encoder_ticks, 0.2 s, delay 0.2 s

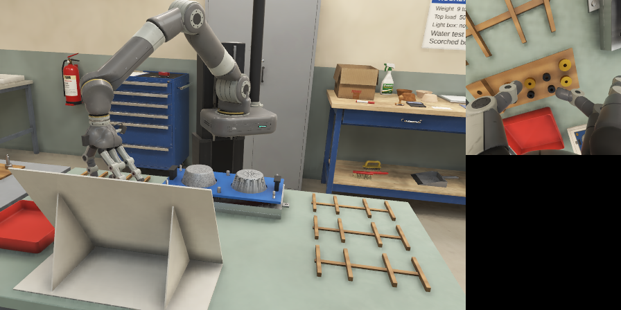R joints 57 42 -10 88 -8 61 -121, 334 -545 86, 0 2 -100, 81 58 1, 62, tips 0 -53 176, 30 125 157, 0 32 161, -30 124 157. Torso joints 780. Base. Camera 1504 -611 549, -87 37 -32, 38 92 4
2695,2522,1939,3049,1960,2740,666,62,0,-53,176,30,125,157,0,32,161,-30,124,157,780,0,0,2048

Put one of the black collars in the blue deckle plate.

2734,2642,1954,2887,1950,2779,621,36,0,-32,157,30,124,157,0,25,160,-30,125,157,780,0,0,2048
